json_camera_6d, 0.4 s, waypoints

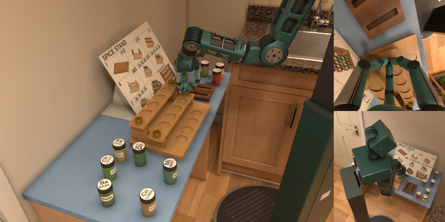R 79 -94 1149, 3 82 57, 24 55 -80, 7, tips 0 -12 152, 10 6 152, -10 6 152. Base. Camera 680, -3 -82 -57
{"arm": {"position": [0.079, -0.094, 1.149], "rotation": [0.970, -0.158, 0.184, 0.241, 0.549, -0.801], "gripper": 0.007, "thumb": [0.000, -0.012, 0.152], "index": [0.010, 0.006, 0.152], "middle": [-0.010, 0.006, 0.152]}, "base": [0.000, 0.000, 0.000]}

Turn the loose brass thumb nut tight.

{"arm": {"position": [0.079, -0.095, 1.149], "rotation": [0.964, 0.130, -0.230, -0.263, 0.564, -0.783], "gripper": 0.007, "thumb": [0.000, -0.013, 0.152], "index": [0.011, 0.006, 0.153], "middle": [-0.011, 0.006, 0.153]}, "base": [0.000, 0.000, 0.000]}
